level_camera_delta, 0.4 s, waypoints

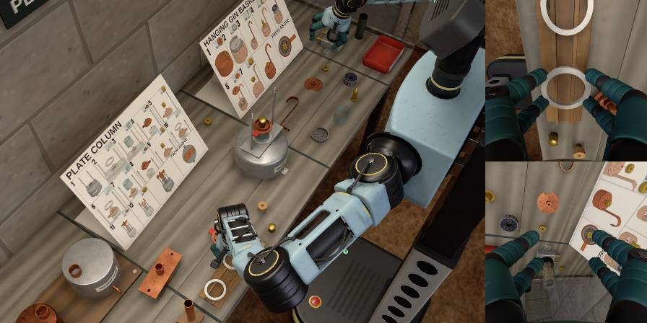R 261 1114 1262, -21 94 25, -94 -27 22, 58, tips 19 -37 131, 19 37 131, -19 37 131, -19 -37 131. L -21 1302 597, -1 100 0, -83 -1 55, 40, tips 19 28 131, 19 -29 131, -19 -29 131, -19 28 131. Base. Camera 1358, 0 82 58, 100 0 0

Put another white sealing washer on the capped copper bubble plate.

R500500500500500500501t500500500i500501500m500500500r500499500 L522383596504483505485t500493498i500512497m500513497r500488497 B500500500
